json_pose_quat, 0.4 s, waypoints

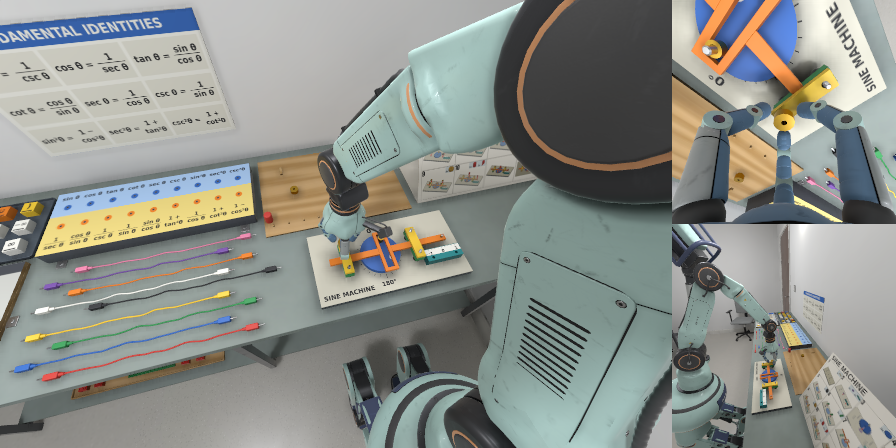R 349 102 70, 1 0 -100, -31 95 0, 35, tips 0 -26 147, 22 13 146, -22 13 147. Base. Camera 45 193 635, 53 -13 -84, -24 -97 0
{"arm": {"position": [0.349, 0.102, 0.070], "rotation": [0.003, -0.159, 0.987, 0.001], "gripper": 0.035, "thumb": [0.000, -0.026, 0.147], "index": [0.022, 0.013, 0.146], "middle": [-0.022, 0.013, 0.147]}, "base": [0.000, 0.000, 0.000]}

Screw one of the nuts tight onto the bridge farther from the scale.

{"arm": {"position": [0.350, 0.102, 0.070], "rotation": [0.004, -0.569, 0.822, -0.002], "gripper": 0.029, "thumb": [0.000, -0.020, 0.147], "index": [0.018, 0.011, 0.146], "middle": [-0.017, 0.010, 0.147]}}
